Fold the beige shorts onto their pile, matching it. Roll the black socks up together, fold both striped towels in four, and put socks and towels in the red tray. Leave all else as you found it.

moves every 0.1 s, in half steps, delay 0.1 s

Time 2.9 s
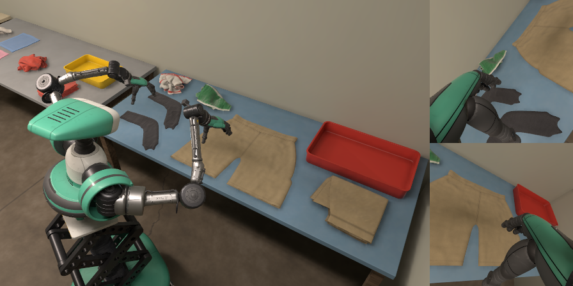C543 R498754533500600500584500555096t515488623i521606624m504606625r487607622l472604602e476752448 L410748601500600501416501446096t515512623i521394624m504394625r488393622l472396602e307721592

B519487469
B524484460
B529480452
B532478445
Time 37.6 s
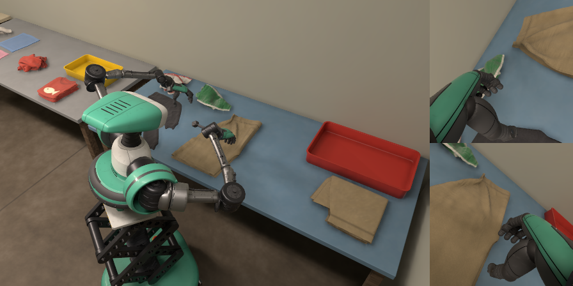C543 R507791557503600504558495582056t515511624i521582626m504582626r487582621l472584609e512762453 L453789645500600500408500462075t515498624i521408625m504408625r487408622l473407608e357718602

B506491519
B512483536
B517475551
B521470563
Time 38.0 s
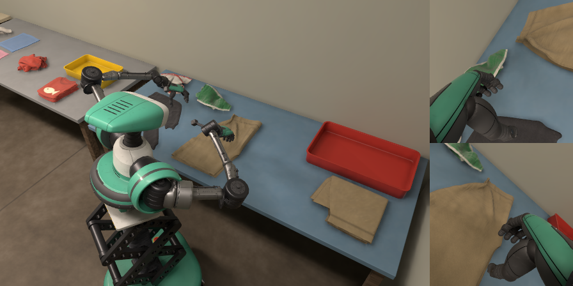C543 R506791561503600504553495585056t515511624i521582626m504582626r487582621l472584609e518762457 L447789646500600500410500456075t515498624i521408625m504408625r487408622l473407608e354718598

B524466572
B527464577
B527464578
B526466575
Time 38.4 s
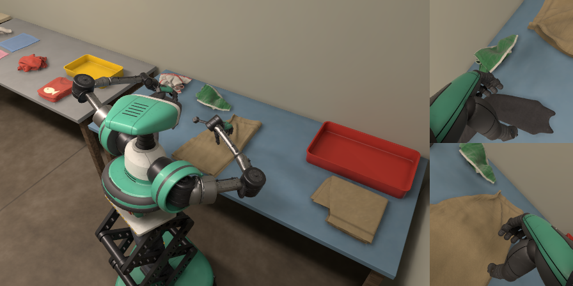C543 R505791572502600505536495593056t515511624i521582626m504582626r487582621l472584609e536762473 L431789644500600500420500440075t515498624i521408625m504408625r487408622l473407608e348718580

B523469568
B519473558
B514479545
B509486529
